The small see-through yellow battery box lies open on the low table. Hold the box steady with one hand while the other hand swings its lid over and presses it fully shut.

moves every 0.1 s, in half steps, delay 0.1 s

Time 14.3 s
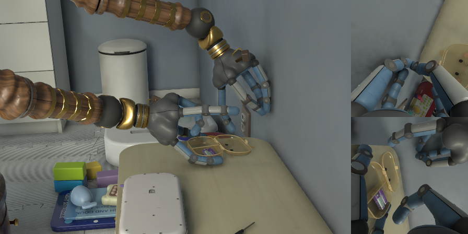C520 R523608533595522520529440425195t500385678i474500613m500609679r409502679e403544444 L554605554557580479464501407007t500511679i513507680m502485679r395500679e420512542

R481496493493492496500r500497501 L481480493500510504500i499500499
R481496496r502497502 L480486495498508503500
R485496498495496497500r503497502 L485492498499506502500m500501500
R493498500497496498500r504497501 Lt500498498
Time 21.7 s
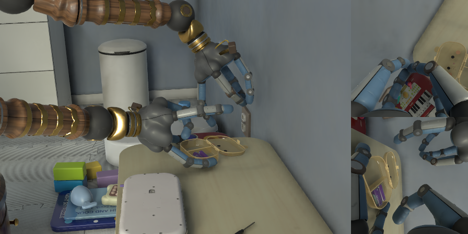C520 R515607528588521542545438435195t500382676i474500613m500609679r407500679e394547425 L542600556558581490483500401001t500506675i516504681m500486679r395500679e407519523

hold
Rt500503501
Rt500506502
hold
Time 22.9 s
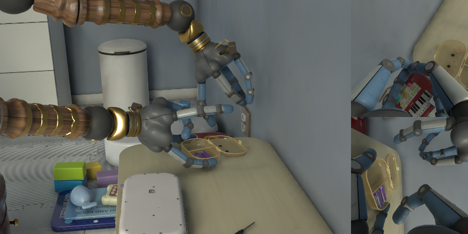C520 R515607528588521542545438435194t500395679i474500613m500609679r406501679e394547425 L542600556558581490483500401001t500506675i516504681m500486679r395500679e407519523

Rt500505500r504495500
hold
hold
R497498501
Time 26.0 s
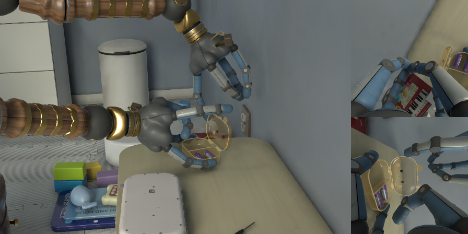C520 R514607528589521541545438436189t500400679i474500613m500609679r405502679e394547425 L537592544556582491479504402001t500506675i516504681m500486679r395500679e402519513

L462504485
L465508484
L467514485r502502501
L469518489r504502501
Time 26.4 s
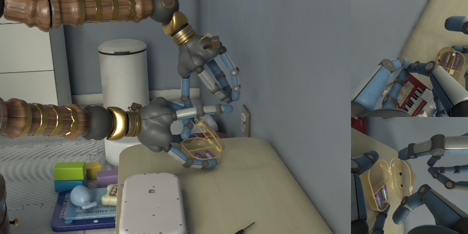C520 R514607528589521541545438436189t500401678i474500613m500609679r405502679e394547425 L530593540556582491479504402001t500506675i516504681m500486679r393500678e395523508

L476520490r506502502e482510492
L479520492r507502502
L484514495
R499500502 L488510500r505503502
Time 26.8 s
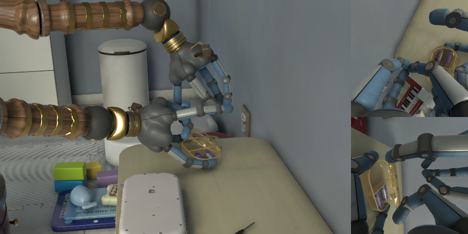C520 R514607528589521541545438436188t500401678i474500613m500609679r405503679e394547425 L525598539556582491479504402001t500506675i516504681m500486679r396499679e389526506

R499500502500500500500 L495502501500500507500r503504502
R498500503 L501496503503500515500r501504501
R498500503498500499500 L507492495502502520500r498503500
L509494484503502523500r497500499
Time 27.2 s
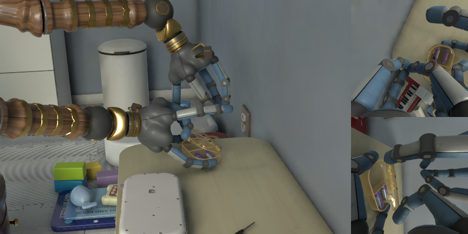C520 R514607528589521541545437436189t500401678i474500613m500609679r405503679e394547425 L524598539550586492478503402001t500506675i516504681m500486679r397502680e391525506

L514500471505502524500r498497499
R499500502 L516512465506504525500r498497499
R499500502500500500500 L513526470506504522500r499498499
R497500501 L509534480505502519500r500500499
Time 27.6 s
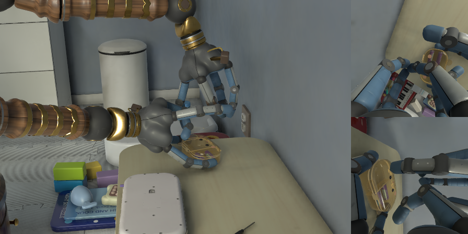C520 R514608529589521541544437437189t500400678i474500613m500609679r406503679e394547426 L527600532534594494475503403001t500506675i516504681m500486679r395500679e402517509

L504532493499500509500r501500500
L499524502493500500500
L495520504
R499498502 L498518503
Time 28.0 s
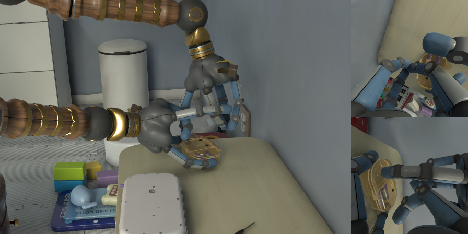C520 R514608529589521541544436437189t500400678i474500613m500609679r407504679e394547426 L528607531528596494475501403001t500506675i516504681m500486679r395500679e408514516

L499522502
R500498500500500500500 L497524501
L496524502
L497524501
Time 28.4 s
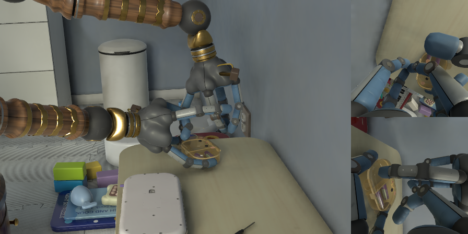C520 R514608529589521541544436437190t500399678i474500613m500609679r407503679e394547426 L527609531525597494475500403001t500506675i516504681m500486679r396500679e411513518

L497524501
L497522501495502488500
hold
Lr499499500
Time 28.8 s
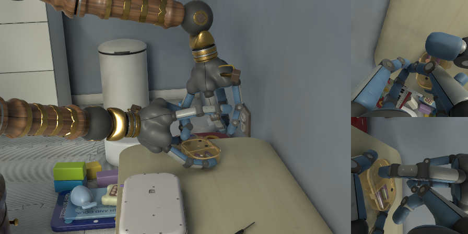C520 R514608529589521541544436437191t500399678i474500613m500609679r407503679e394547426 L527609531523597494475500403001t500506675i516504681m500486679r397501679e412512520

hold
Rr502495500
Rt500497500r498498500
Rt500490497
Rt500490497
Rt500490496r499499500
Rt500493497r498501500 Lr500500501
